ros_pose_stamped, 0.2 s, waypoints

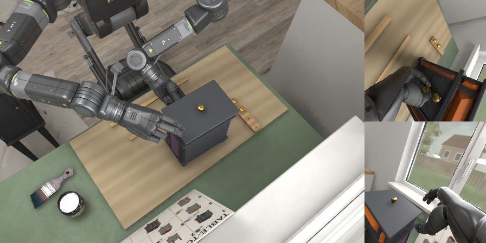R 619 -190 1087, 35 50 -79, 79 29 53, 60, tips 15 9 125, 24 84 125, 7 84 126, -10 40 66, -22 39 59. L 532 -70 937, 100 -7 0, -3 -47 88, 11, tips 15 -34 124, 24 -59 126, 6 -60 125, -10 -43 56, -21 -40 52. Base. Camera 926 -383 1887, -34 26 -90, 59 80 1
right_pose: {position: {x: 0.6192, y: -0.1900, z: 1.0873}, orientation: {x: 0.501, y: 0.804, z: 0.321, w: 0.017}}
right_gripper: {position: 0.0601}
right_thumb: {thumb_x: 0.0145, thumb_y: 0.0090, thumb_z: 0.1247}
right_index: {index_x: 0.0237, index_y: 0.0844, index_z: 0.1255}
right_middle: {middle_x: 0.0068, middle_y: 0.0839, middle_z: 0.1256}
right_ring: {ring_x: -0.0097, ring_y: 0.0404, ring_z: 0.0660}
right_little: {little_x: -0.0217, little_y: 0.0393, little_z: 0.0593}
left_pose: {position: {x: 0.5322, y: -0.0697, z: 0.9375}, orientation: {x: 0.618, y: 0.342, z: 0.595, w: 0.383}}
left_gripper: {position: 0.0105}
left_thumb: {thumb_x: 0.0149, thumb_y: -0.0338, thumb_z: 0.1243}
left_index: {index_x: 0.0242, index_y: -0.0590, index_z: 0.1261}
left_middle: {middle_x: 0.0058, middle_y: -0.0597, middle_z: 0.1246}
left_ring: {ring_x: -0.0104, ring_y: -0.0427, ring_z: 0.0562}
left_little: {little_x: -0.0210, little_y: -0.0395, little_z: 0.0524}
base: {forward: 0.0000, left: 0.0000, turn_left: 0.000}

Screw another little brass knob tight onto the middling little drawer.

right_pose: {position: {x: 0.6192, y: -0.1898, z: 1.0876}, orientation: {x: 0.501, y: 0.804, z: 0.320, w: 0.017}}
right_gripper: {position: 0.0603}
right_thumb: {thumb_x: 0.0145, thumb_y: 0.0091, thumb_z: 0.1248}
right_index: {index_x: 0.0236, index_y: 0.0845, index_z: 0.1255}
right_middle: {middle_x: 0.0068, middle_y: 0.0840, middle_z: 0.1256}
right_ring: {ring_x: -0.0097, ring_y: 0.0404, ring_z: 0.0661}
right_little: {little_x: -0.0215, little_y: 0.0392, little_z: 0.0588}
left_pose: {position: {x: 0.5317, y: -0.0697, z: 0.9365}, orientation: {x: 0.660, y: 0.255, z: 0.643, w: 0.293}}
left_gripper: {position: 0.0000}
left_thumb: {thumb_x: 0.0160, thumb_y: -0.0484, thumb_z: 0.1195}
left_index: {index_x: 0.0226, index_y: -0.0516, index_z: 0.1238}
left_middle: {middle_x: 0.0057, middle_y: -0.0539, middle_z: 0.1221}
left_ring: {ring_x: -0.0106, ring_y: -0.0429, ring_z: 0.0556}
left_little: {little_x: -0.0203, little_y: -0.0396, little_z: 0.0527}
base: {forward: 0.0001, left: 0.0000, turn_left: 0.000}
